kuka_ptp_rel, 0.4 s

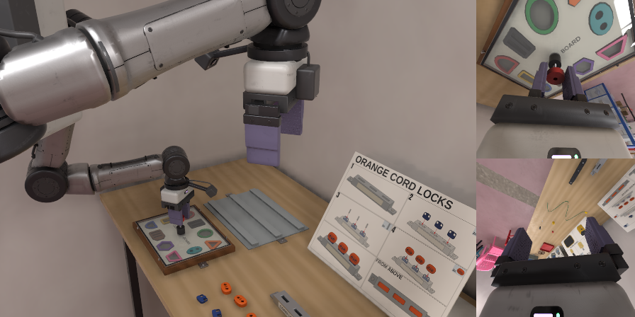R joints 99 23 -82 77 -84 103 -125, 599 -109 558, 0 0 -100, 0 100 0, 94. L joints -26 -9 35 121 7 -95 142, 165 383 77, 0 0 -100, -4 -100 0, 29. Torso joints 521. Base. Camera 757 -636 778, -34 85 -41, 93 36 -2

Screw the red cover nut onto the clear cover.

L: PTP_REL {A1 0.22, A2 -0.17, A3 0.38, A4 -1.18, A5 0.27, A6 1.35, A7 -0.04}
L: GRIP(19.8)
